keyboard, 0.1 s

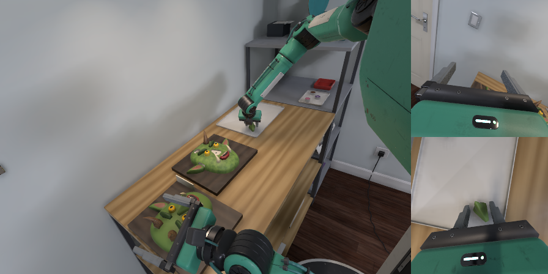R 177 654 1020, 18 86 48, 94 0 -35, 47. L -160 403 275, -89 7 44, 42 -23 88, 110. Base. Camera 688, -7 57 82, 99 13 0

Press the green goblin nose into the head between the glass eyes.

R> d1 f2
